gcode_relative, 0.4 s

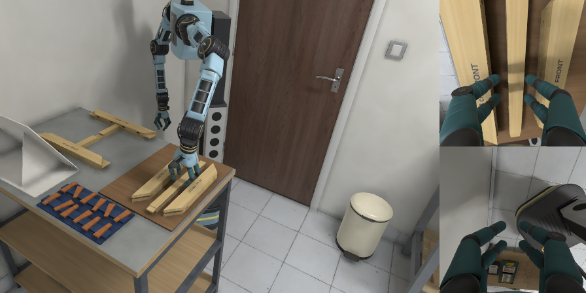R 149 -280 572, 0 0 -100, -83 56 0, 20, tips 19 -18 131, 19 18 131, -19 18 131, -19 -18 131. L 177 700 901, 10 -9 -99, 71 -69 14, 39, tips 19 27 131, 19 -28 131, -19 -28 131, -19 28 131. Base. Camera 340 1622 1634, -26 -81 -53, -96 26 8

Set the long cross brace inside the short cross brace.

T1 G91 G1 X0.0 Y0.0 Z0.0 A0.0 B0.0 C0.0 S19.8
T2 G91 G1 X-19.4 Y-34.2 Z13.4 A5.2 B5.0 C1.0 S38.8
T2 M100 (middle) 0.0 -0.2 -0.9
